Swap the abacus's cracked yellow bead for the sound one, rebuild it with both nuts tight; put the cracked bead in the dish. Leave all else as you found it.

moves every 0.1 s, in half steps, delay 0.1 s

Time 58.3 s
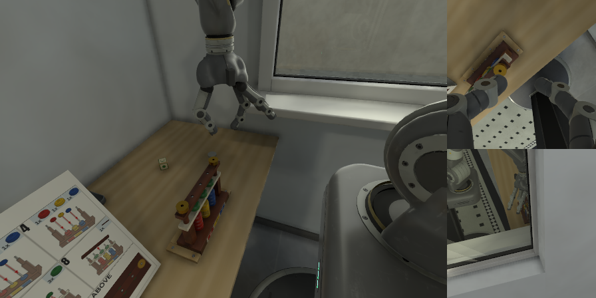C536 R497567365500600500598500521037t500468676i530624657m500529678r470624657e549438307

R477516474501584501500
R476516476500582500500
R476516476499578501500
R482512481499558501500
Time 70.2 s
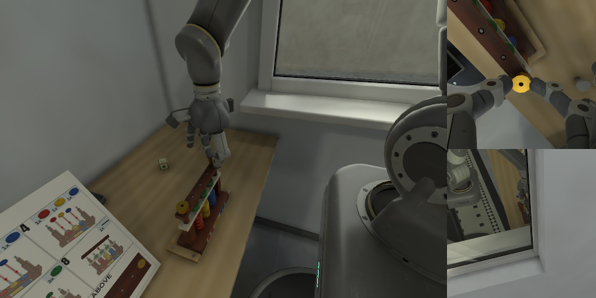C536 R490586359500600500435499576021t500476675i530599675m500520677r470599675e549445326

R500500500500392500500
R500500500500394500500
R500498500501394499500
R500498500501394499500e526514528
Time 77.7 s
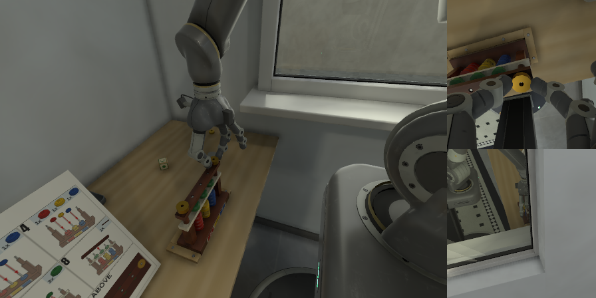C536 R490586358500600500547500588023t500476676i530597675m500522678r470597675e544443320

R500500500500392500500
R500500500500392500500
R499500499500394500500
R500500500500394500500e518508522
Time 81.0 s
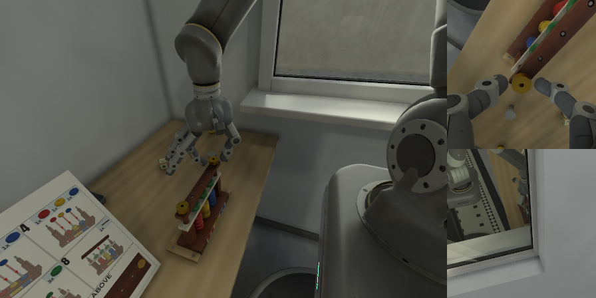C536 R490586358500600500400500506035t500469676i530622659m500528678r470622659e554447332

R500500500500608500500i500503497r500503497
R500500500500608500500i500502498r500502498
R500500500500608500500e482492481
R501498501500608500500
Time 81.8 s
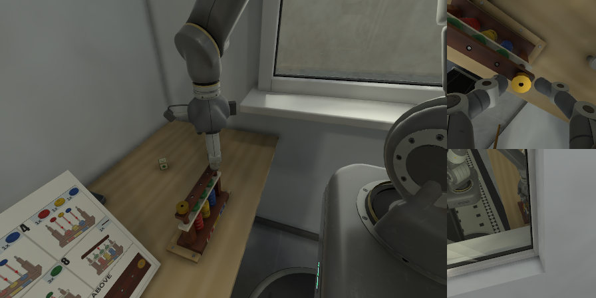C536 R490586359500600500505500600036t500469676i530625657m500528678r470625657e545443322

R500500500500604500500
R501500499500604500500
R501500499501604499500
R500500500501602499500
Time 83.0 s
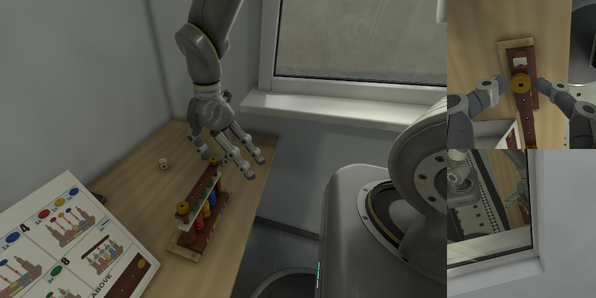C536 R490586358500600500582500443036t500469676i530625657m500528678r470625657e538442314

hold
hold
Rt500505500m500496500
Rt500508500m500493500
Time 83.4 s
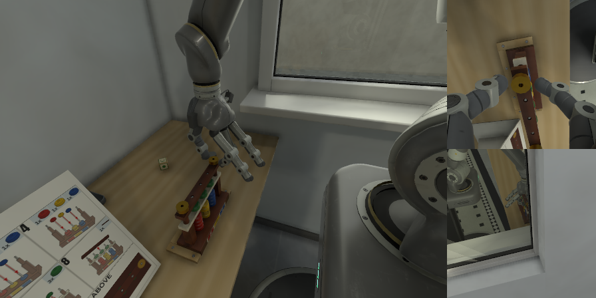C536 R490586358500600500582500442034t500470676i530625657m500527678r470625657e538442314

Rt500504499i500498502m500495499r500498502
Rt500503500i500500501m500497500r500500501
Rt500501500m500495500
hold
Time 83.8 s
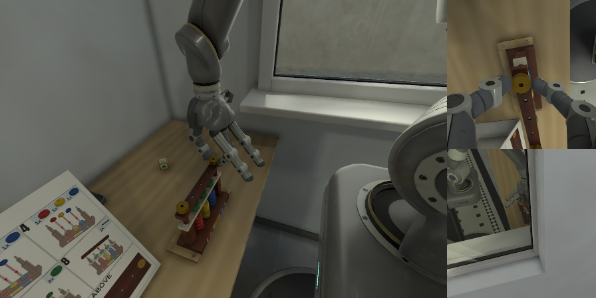C536 R490586358500600500582500443025t500474676i530625657m500522678r470625657e538442314

Rt500502499m500499499
Rt500505498i500499501m500494497r500499501
Rt500509497i500495504m500489496r500495504
Rt500509497i500491507m500488496r500491507
R500500500500494500500i500492506m500488496r500492506
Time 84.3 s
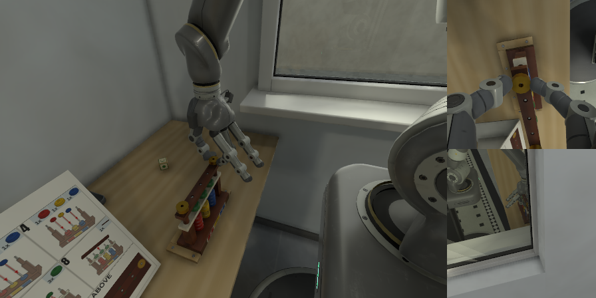C536 R490586358500600500582500443022t500476675i530617664m500521677r470617664e538442314

R500500500500470500500i500492506r500492506
R501498499500442500500i500492505r500492505e513500509
R501498499500418500500i500492505r500492505
R500500500500402500500i500492505r500492505
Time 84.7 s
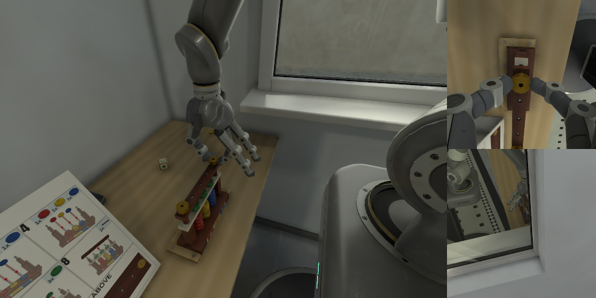C536 R490586358500600500598500480022t500476675i530608669m500520677r470608669e540442316

R499500499500396500500i500492505r500492505
R500498500500396500500i500492505r500492504
R500498500500396500500
R500500500500396500500i500497501r500496502e518502516
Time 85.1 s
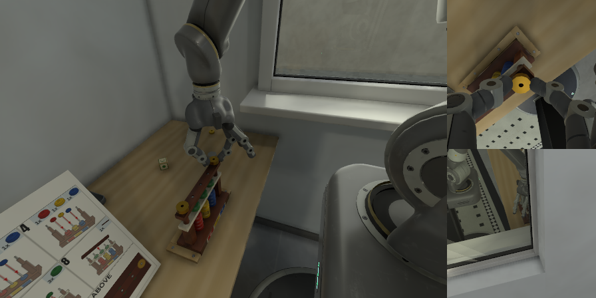C536 R490586358500600500583499556021t500476675i530599675m500521677r470599675e542443318

R500500500499396501500i500499500r500496502
R500498500499396501500
R500498500500394500500i500497501
R500500500500394500500
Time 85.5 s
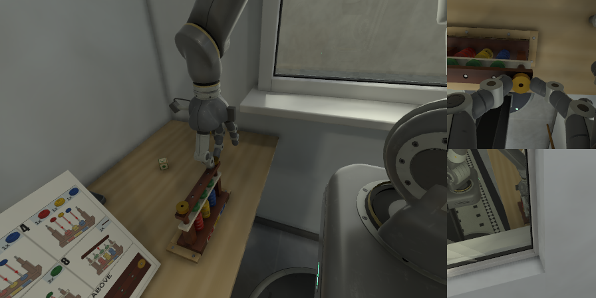C536 R490586358500600500517500599021t500476675i530597675m500521678r470595676e545443322

R500500500500396500500e518504519
R500498500500394500500
R500498500500392500500
R500500500500390500500
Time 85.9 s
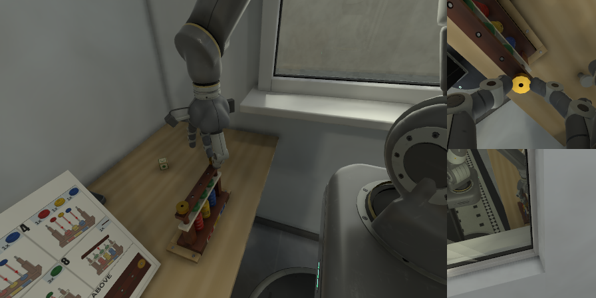C536 R490586358500600500440500580021t500476675i530595676m500520678r470595676e549444325

R500500500500390500500e523508526
R500498500500390500500
R500498500500390500500
R500500500500390500500
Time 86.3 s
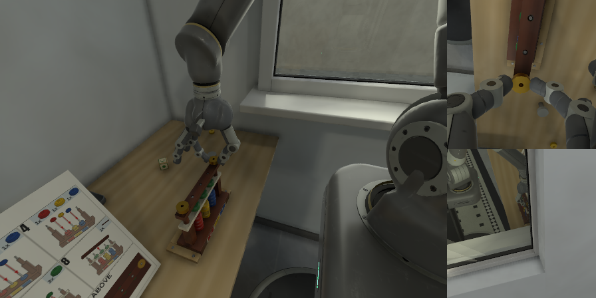C536 R490586358499600500400499508021t500476675i530595676m500521678r470595676e554446330

R500500500499392499500e526516531
R500498500501392499500
R500500500501390499500e529518531
R501500499500390500500
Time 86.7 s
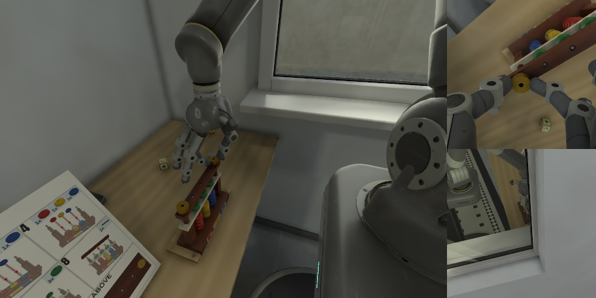C536 R490586358500600501428500431021t500476675i530595676m500520677r470595676e559450337

R500498500500394500500
R500498500500402500500
R500500500500416500500
R500500500500438500500
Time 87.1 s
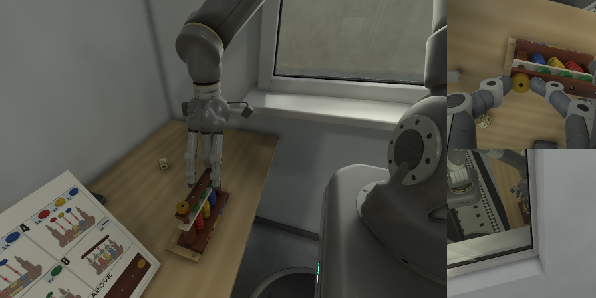C536 R490586358500600500494500400021t500476675i530595676m500521678r470595676e565453343

R500498497500470500500
R499500499500492500500
hold
hold
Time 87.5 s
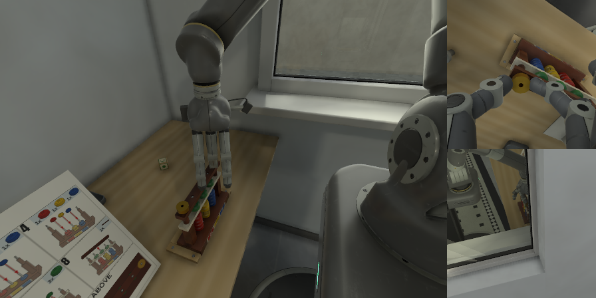C536 R490586358500600500508500400021t500476675i530595676m500520678r470595676e565454344

R500498500500504500500t500505499m500493498
R500500500500510500500t500501500m500499500
R500500500500526500500t500499500m500501500
R500500500500544500500t500498500m500502500e491492492
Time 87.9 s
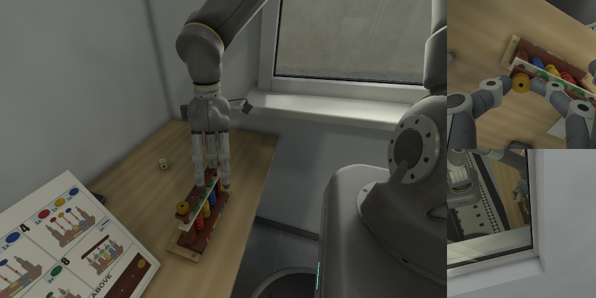C536 R490586358500600500498500400024t500475676i530595676m500522678r470595676e565454343

R501500499500572500500t500496500m500503500
R500500500500596500500t500495500i500505497m500505500r500505497
R500500500500606500500i500516491m500505500r500517491
R500500500500608500500t500498500i500517491r500520489e476484473
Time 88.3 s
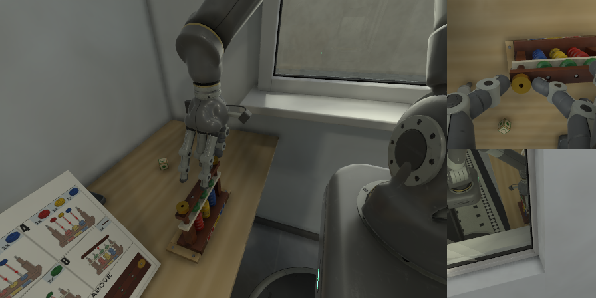C536 R490586358500600500436500423033t500470676i530601673m500527678r470602673e560450338

R500498500500608500500i500516490r500517489
R500498500500608500500i500514490r500511492
R500500500500608500500i500511491r500508493
R500500500500608500500i500507494r500507494
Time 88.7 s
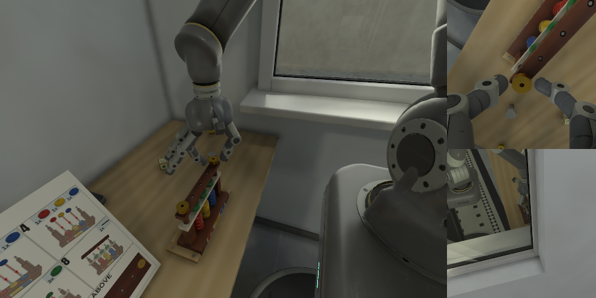C536 R490586358500600500400500495035t500470676i530621660m500528678r470620661e554446331

R500500500500608500500e482492481
R500500500500608500500i500502498
R501500501500608500500
R500498500500606500500
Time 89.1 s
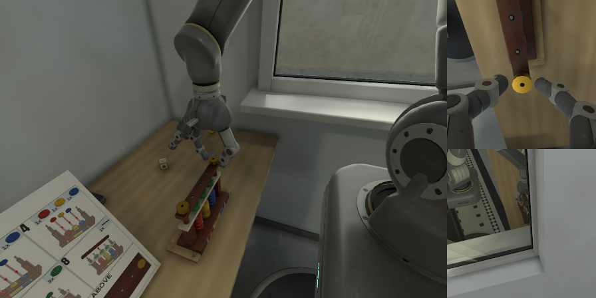C536 R490586358500600500430500571036t500470676i530624657m500528678r470625657e549445327

R500500500500606500500
R500500500501608501500
R500500500501608501500e488496484
R501500499500606500500
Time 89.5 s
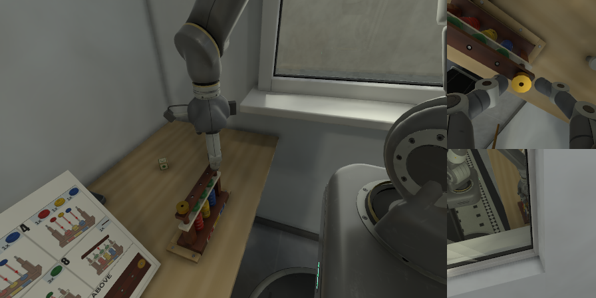C536 R490586358500600500505500600036t500470676i530624657m500528678r470625657e546443322

R501500501500602500500
R500500500500602500500
R499500499500604500500
R500500500500602500500
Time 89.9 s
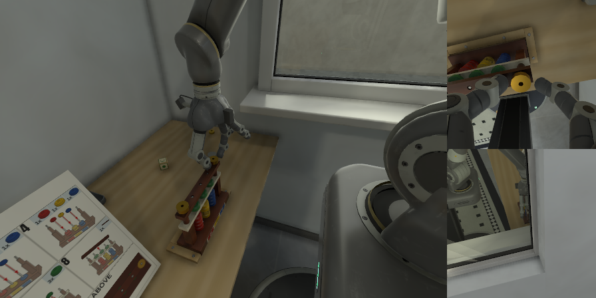C536 R490586358500600500575500566036t500470676i530624657m500528678r470625657e542443319

R500500500500602500500e492498491
R500498500500602500500
R500498500500602500500
R499500499501596499500
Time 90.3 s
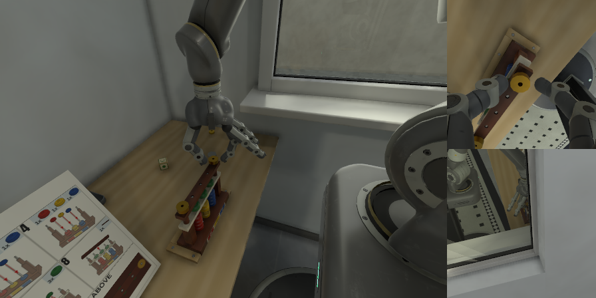C536 R490585358500600500600500494036t500470676i530624657m500528678r470625657e540442316

R500500500501582499500
R500500500500554500500
R500500500500524500500
hold
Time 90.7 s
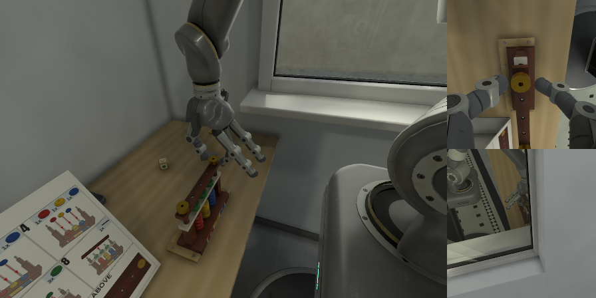C536 R490585358500600500588500452036t500470676i530624657m500528678r470625657e538442315

hold
hold
Rt500509500m500491500
Rt500502499m500497499
Rt500505499i500496503m500493498r500498502
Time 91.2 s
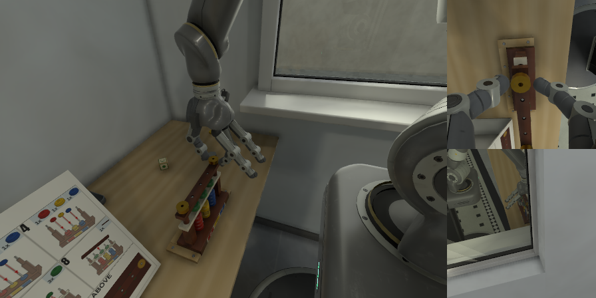C536 R490586358500600500588500453027t500473676i530624657m500524678r470625657e538442315

Rt500501500i500501500m500495500r500500499
Rt500499500i500501499m500497501
Rt500501500i500501499m500499500r500501499
Rt500505499i500496503m500495498r500501499
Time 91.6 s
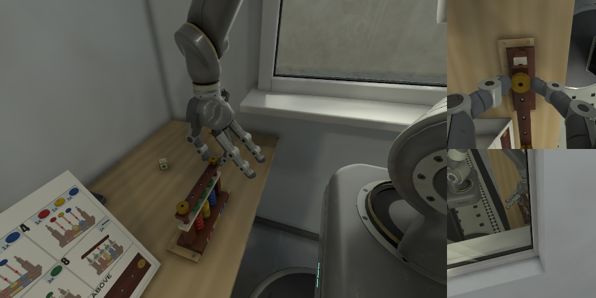C536 R490585358500600500588500453025t500473676i530624657m500521678r470621661e538442315

Rt500509498i500493505m500490496r500497502
R500500500500486500500t500508497i500492506m500490496r500493505
R500500500500458500500t500509497i500492506m500488496r500493505
R500500500500432500500i500493505r500496503e512500511
R500500500500412500500i500492505r500499500
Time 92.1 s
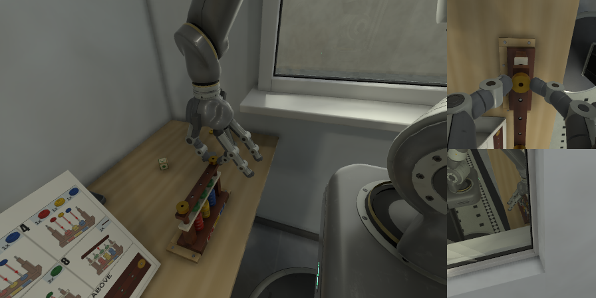C536 R490586358500600500596500473022t500476675i530615664m500521677r470608670e539442316

R500500500500402500500i500492505r500501499
R500500500500398500500
R500500500499398501500i500494504r500503498
R500500500499398501500t500508498i500494504e518502516
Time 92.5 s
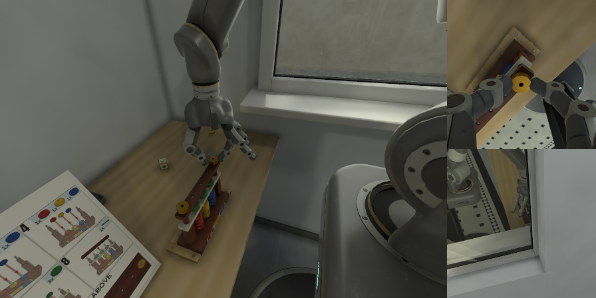C536 R490586358500600500589500546022t500476675i530606669m500521677r470604673e542443318

R500498500500396500500i500494503
R500500500500394500500i500494504
R499500499500394500500i500494503
R500500500500394500500i500494503e518504519
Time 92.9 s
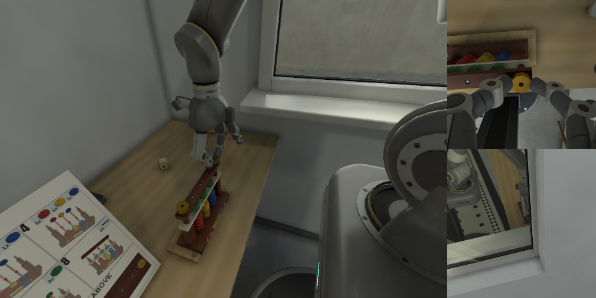C536 R490586358500600500529500596022t500476676i530599674m500521677r470604673e545443321

R501500499500392500500
R500500500500392500500
R500500500500394500500
R501500499499394499500e520506523
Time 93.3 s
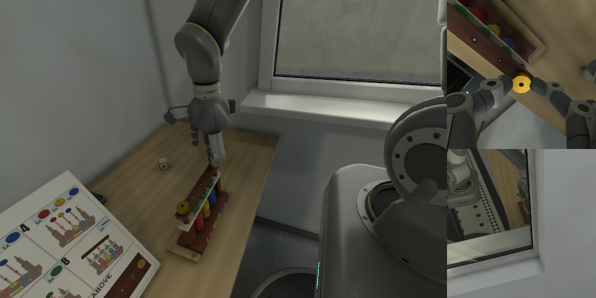C536 R489585358500600501449499586022t500476676i530595676m500521678r470604673e549444325

R501500499499392499500
R499500499500392500500
R499500499500394500500e524510524
R500500500500394500500
